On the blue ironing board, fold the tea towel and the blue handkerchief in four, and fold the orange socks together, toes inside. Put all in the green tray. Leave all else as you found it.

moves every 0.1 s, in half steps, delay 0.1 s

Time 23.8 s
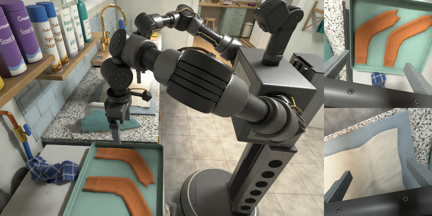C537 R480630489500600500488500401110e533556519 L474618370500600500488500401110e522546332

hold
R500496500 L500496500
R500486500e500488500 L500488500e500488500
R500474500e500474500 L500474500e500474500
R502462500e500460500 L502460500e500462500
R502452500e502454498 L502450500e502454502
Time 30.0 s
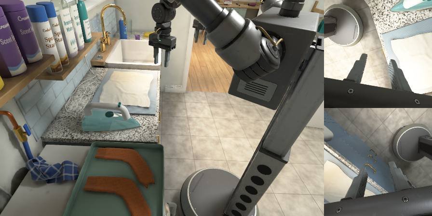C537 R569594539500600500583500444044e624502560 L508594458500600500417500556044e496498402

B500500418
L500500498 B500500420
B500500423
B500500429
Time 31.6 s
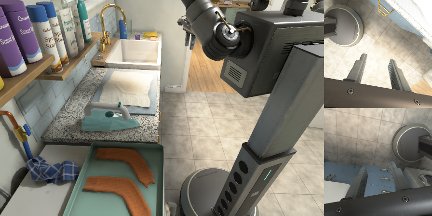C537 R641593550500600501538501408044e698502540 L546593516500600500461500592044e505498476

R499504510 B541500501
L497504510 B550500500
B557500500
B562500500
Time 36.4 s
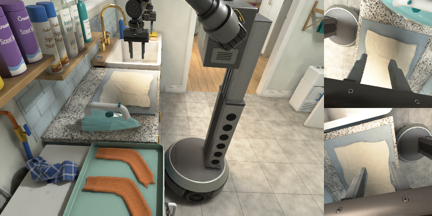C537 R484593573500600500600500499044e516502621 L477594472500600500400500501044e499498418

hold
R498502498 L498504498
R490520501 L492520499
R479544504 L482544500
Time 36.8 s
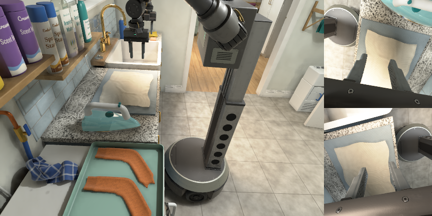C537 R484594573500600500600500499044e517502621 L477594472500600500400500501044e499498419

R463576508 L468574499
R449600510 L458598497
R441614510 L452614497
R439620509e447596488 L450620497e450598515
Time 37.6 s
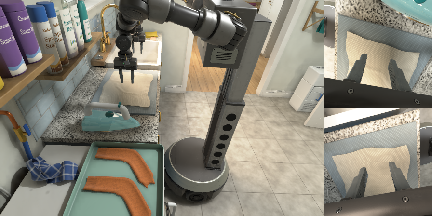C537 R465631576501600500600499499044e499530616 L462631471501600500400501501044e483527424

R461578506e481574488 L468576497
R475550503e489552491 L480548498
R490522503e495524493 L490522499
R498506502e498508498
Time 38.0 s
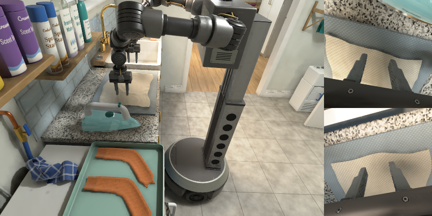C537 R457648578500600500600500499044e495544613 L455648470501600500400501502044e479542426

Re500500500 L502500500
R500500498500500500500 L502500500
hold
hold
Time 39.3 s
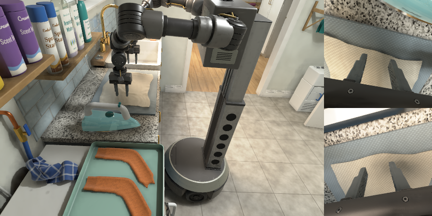C537 R456650577500600500600500499044e494546612 L455650471500600500400500501044e479544427

R495568487 L497570526
R497564490 L498566518500498500500
R498552496 L501552510
R502530498 L502530502
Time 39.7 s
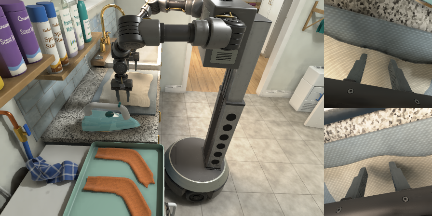C537 R455663575500600500600500499044e492556608 L455663476501600500400501500044e478555433

R502512500
hold
hold
L500500500
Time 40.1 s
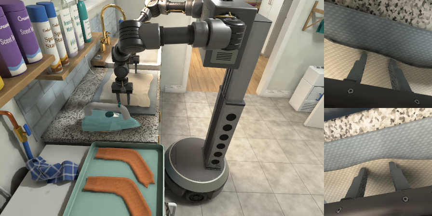C537 R456667575500600500600500499044e492559607 L455667476500600500400500500044e478558434

hold
hold
L500502498
hold
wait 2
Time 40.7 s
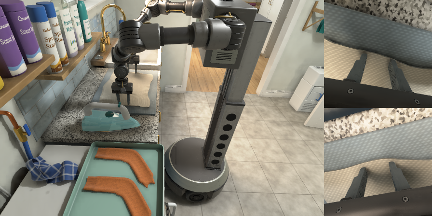C537 R456667575500600500600500499044e492559607 L455667476500600500400500500044e478558434

R500502500 L500502500
R500506500 L500506500
R500510498 L500510500
R500500500 L500500500
hold
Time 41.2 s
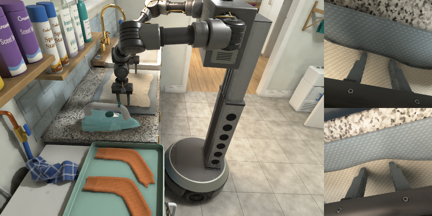C537 R456667575500600500600500499044e492560606 L455668476500600500400500500044e478559434

hold
hold
hold
hold
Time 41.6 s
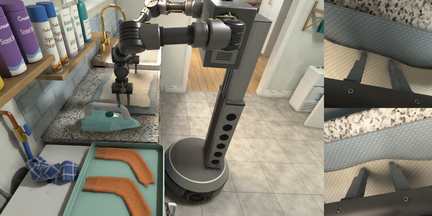C537 R456667575500600500600500499044e492559607 L455667476500600500400500500044e478558434

R500504498 L500504500
R500506498 L500506500
hold
hold
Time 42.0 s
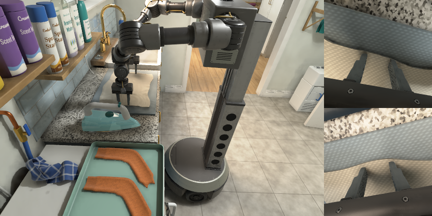C537 R456667575500600500600500499044e492560607 L455667476500600500400500500044e478559434

R500506500 L500506500
hold
R500506500
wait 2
R500506500498500500490 L500506500500500500490
R500506500498500500490 L500506500500500500490
R500506500500500500490 L500506500500500500490
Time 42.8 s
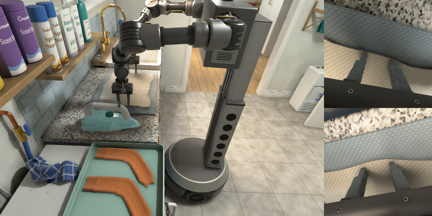C537 R456667575500600500600500499044e492560607 L455668476500600500400500500044e478559434

R500506500500500498490 L500506500500500500490
R500506500500500498490 L500506498500500498490
R500506500500500500490 L498506498500500498490
R500506500500500500490 L498506498500500500490
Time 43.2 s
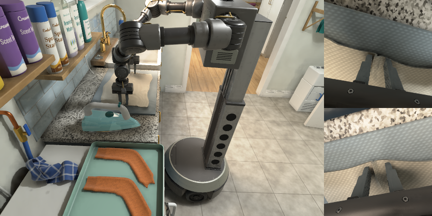C537 R456667574500600500600500499025e492560607 L455668476500600500400500500025e478559434

R500506500500500500490 L500506500500500500491
R500506500500500500492 L500506500500500500492
R500506500500500500492 L500506500500500500495
hold
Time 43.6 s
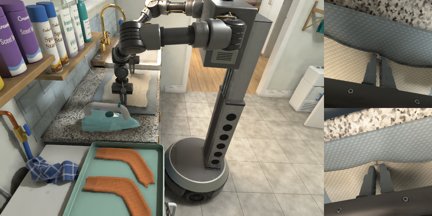C537 R456667574500600500600500499008e492560607 L455668476500600500400500500008e478559434

hold
hold
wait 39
R496476502502500502500 L496474500500500502500
R490442501501500508500 L490442501499500508500
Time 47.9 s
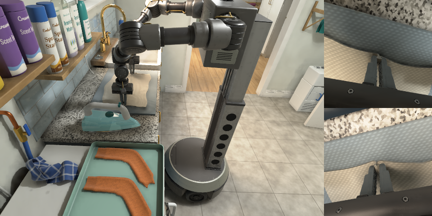C537 R456667574499600500600501499008e492560607 L455667476499600500400499500006e478559434

R484412498500500514500 L484412502499500512500
R486402498500500514500 L484402502500500514500e506422485
R482398498501500512500e512428517 L478398502500500514500e507420487
R476404497499500510500e509432507 L474404501499500512500
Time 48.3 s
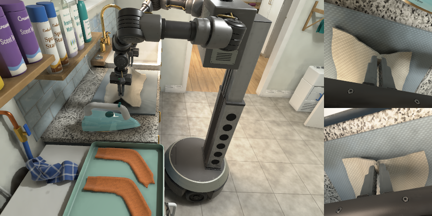C537 R453650574491600500600509499007e494550612 L452650477491600500400491500006e478547431

R466410498499500510500e508436501 L466408502499500508500
R468424499499500508500 L468422502499502506500
R492460499499500506500 L490462501501502506500
R522504498502502504500 L520506500499500506500
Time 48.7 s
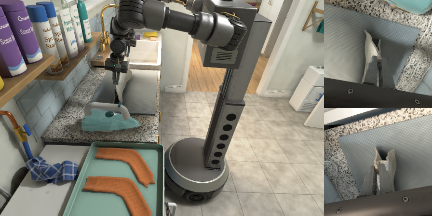C537 R447633574484599499599516499007e496537613 L446633477485599500401485501006e480534430

R550542499501502506500 L548544499499500508500
R564558499501500510500 L564558501499500510500
R574566500499500512500 L575566498501500512500
R576566500498500514500 L579566499501500512500
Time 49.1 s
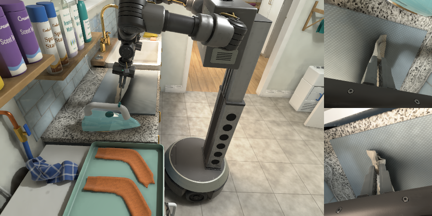C537 R457641574479598500598521499007e498540617 L456641477479598500402479501006e480537428

R576566500501500512500e510546523 L577564498501500512500e493548513
R579566499501500512500 L577564498501500512500e491556523
R579566499500500514500e514574524 L577566498500500514500e491580523
R574562500498500514500e517584528 L575564498500500514500e499588524
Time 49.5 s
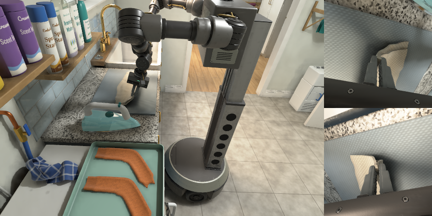C537 R473654574470595500595530499007e500550623 L471654476470595500405470501006e478547430

R560552501499500510500 L562552501501502510500
R546538501499500508500 L546536501499502508500
R526520499 L526520499
R510508499
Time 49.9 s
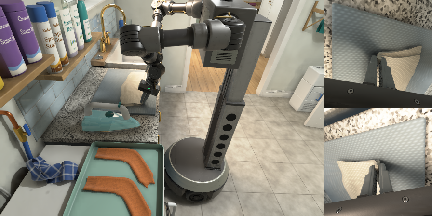C537 R484664574463593500593537498007e503563626 L483664477464593501407464501006e478562435

L500502498
hold
hold
hold
R504496498502500500516 L502496500500500500517
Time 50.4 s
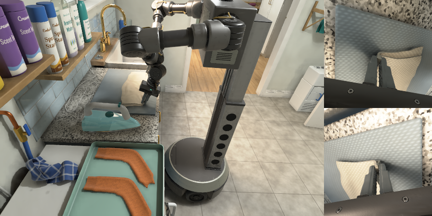C537 R484665574463593500593537498007e503565627 L483664476464593501407464501006e478563437

R506492497 L506494499
R512480497 L512484499
R517466496500498500500 L516470498500498500500
R512444485504486496500 L515442494502496500500
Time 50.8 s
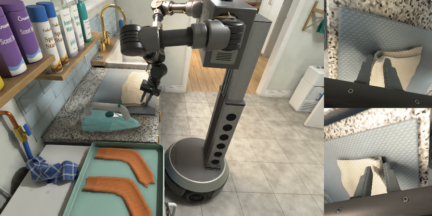C537 R486662573463593500593537499023e502563625 L485662476464593501407464501023e478562437

R501432468511472493512 L508420483502492496500
R482440448517452488500 L488412459505484490500e507408432
R467460430522438484500 L471416434508474485510e523408382
R458470421522430482500e466454424 L458416421510468481500e540412353
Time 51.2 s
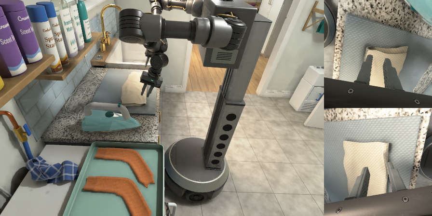C537 R485650566469595500592531524035e497553619 L485647471467594500406467493023e478549433

R459472419520426482512e468458420 L456416421510466479500e554422357
R460472423518426482500 L458416423508468481500e560432376
R462474425514426481500 L460418425506468481500e562442396
R462474427512428481500 L461422431506468483500e557450420
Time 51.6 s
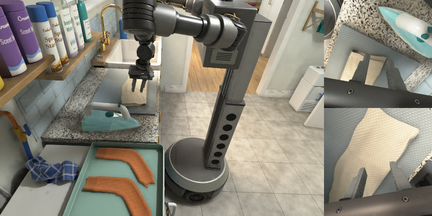C537 R477645550481598501570513570047e491544603 L476630455480598500407481469033e488533405

R460476425510426483515 L465430438504470484507
R458476423508424483500 L471446451501478488500
R462476427504428484500 L482466466501486492500
R468478440502440486500 L490484483
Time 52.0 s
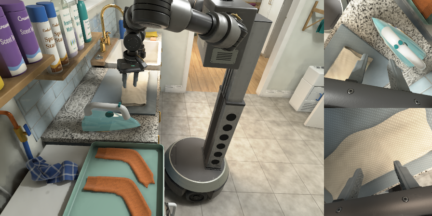C537 R469640535494600501527501596062e488539587 L470617443490599500413491452040e497524392

R478484459501456490500 L496494496500498498500
R488492479500478496500
hold
R500500500500500500500
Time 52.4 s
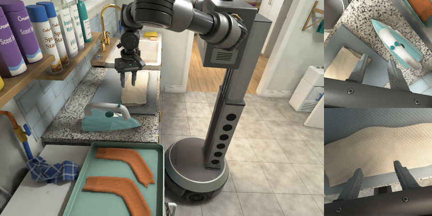C537 R465637527500600501501499600062e487537576 L469616442492600500413493451040e499523391

R500500502
hold
hold
R504530496500498500500
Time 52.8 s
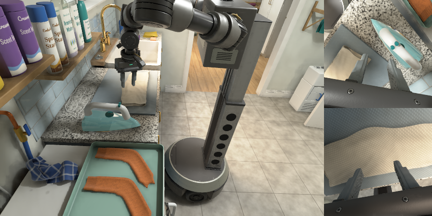C537 R465637527500600501501499600062e487537576 L469616442491600500413493451040e499523391

R509562493
R513596489498498500500e492564481
R511608487498498502500
R511602491
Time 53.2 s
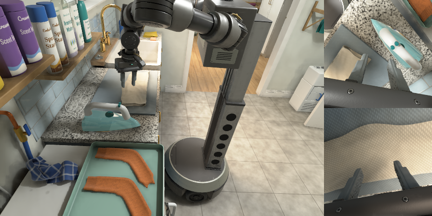C537 R466651526500600500500500600062e486545573 L469616442491600500413493451040e499523391

R507582495
R502556498
R502538500
R500518500
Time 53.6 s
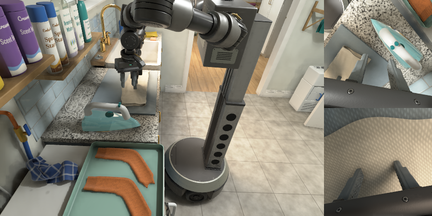C537 R468666525500600500499500600062e486558570 L469616442491600500413493451040e499523391

hold
L500500500
hold
hold
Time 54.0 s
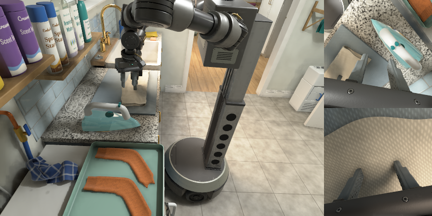C537 R467667525499600500499500600062e486559570 L469616442491600500413493451040e499523391

R502506500500500500490
R502506500500500500490
R500506500500500500490
hold
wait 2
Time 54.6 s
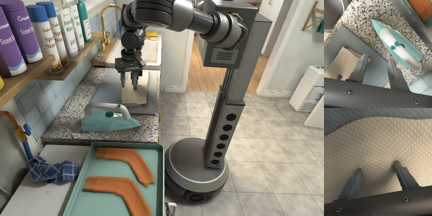C537 R467667525499600500499500600062e486559570 L469616442491600500413493451040e499523391

hold
R502506500500500498490
R502506502500500498490
R502506502500500500490
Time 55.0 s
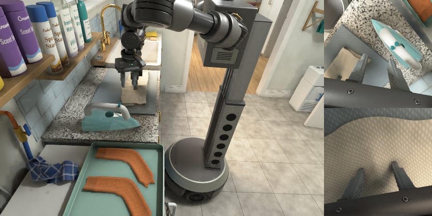C537 R467667524499600500499500600051e486559570 L469616442491600500413493451040e499523391

R502506502500500500490
R502506500500500500490
R500506500500500498490
R500506500500500498490
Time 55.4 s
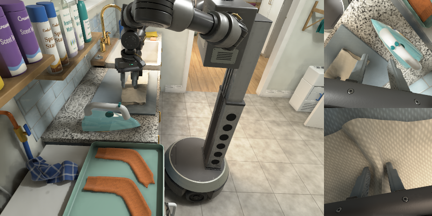C537 R468667525499600500499500600032e486559570 L469616442491600500413493451040e499523391

R500506502500500500490
R502506502500500500490
R502506502500500500492
R502506500500500500493
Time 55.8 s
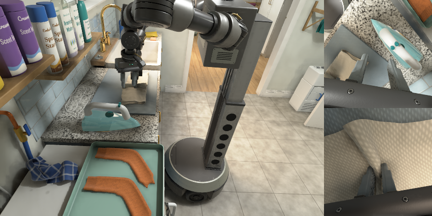C537 R467667524499600500499500600015e486559570 L469616442491600500413493451040e499523391

R502506500500500500494
R502506500500500498495
R502506500500500498495
R502506500500500500495
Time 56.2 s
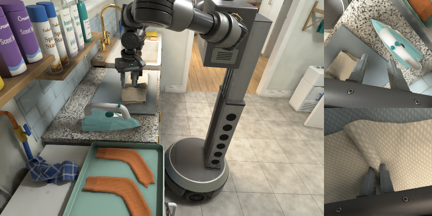C537 R467667524499600500499500600009e486559570 L469616442491600500413493451040e499523391

R502506500500500500495
hold
hold
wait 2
R503478512
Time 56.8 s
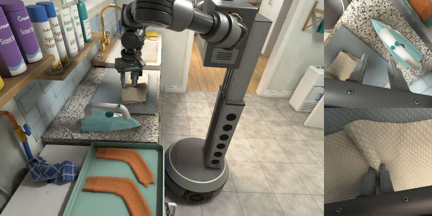C537 R467667524499600500499500600009e486559570 L469616442491600500413493451040e499523391

R505448525
R508410539
R513390550e506410559
R514376560e515396570
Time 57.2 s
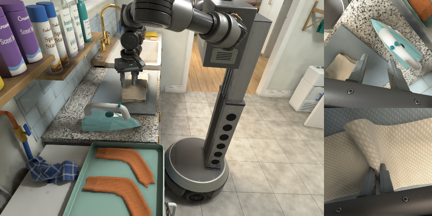C537 R468658529499600500499500600009e486552576 L469616442492600500413493451040e499523391

R515378568e524398577
R517392582
R517408600504500500500
R521432617
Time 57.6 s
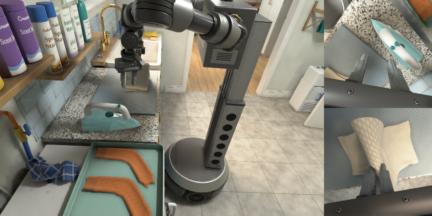C537 R471634542499600500499500600009e490532592 L469616442491600500413493451040e499523391

R524448627506502503500
R526460634506502503500e559462607
R525466636506502505500e566466600
R526468634506500505500
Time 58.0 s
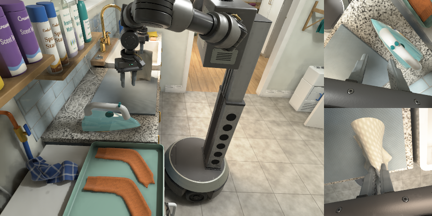C537 R476623567497600503500497600009e500523613 L469616442491600500413493451040e499523391

R525472625506500503500
R521492589506502503500
R515516546506502501500e517522532
R505542489508500501500e471540487
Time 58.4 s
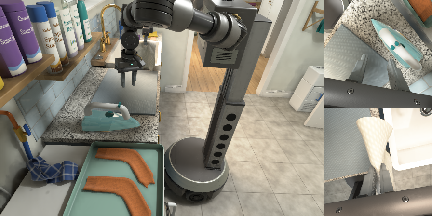C537 R480618591494600505501495600009e514520632 L469616442491600500413493451040e499523391

R499556450512500499500
R498564425516500500500
R499566419518500500500
R501566420520500500500
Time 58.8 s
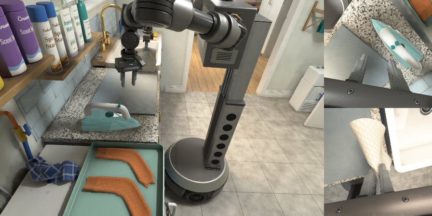C537 R481628584494599513501487599009e504527623 L469616442491600500413493451040e499523391

R502566422520502502500e431544362
R500566424520502502500e443540355
R501566422520500500500
R501564422520500500500
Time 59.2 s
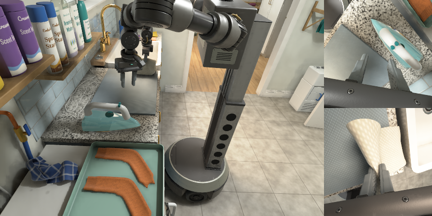C537 R481642568494596526502474597009e490536597 L469616442491600500413493451040e499523391

R501564420520500500500
R500564424520500500500
R502562428518500500500
R500550442
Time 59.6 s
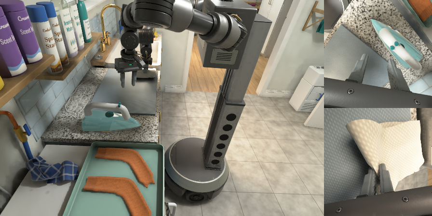C537 R481655552495592539502461592009e486549569 L469616442491600500413493451040e499523391

R500534460
R500518480
hold
R500500500502500500500
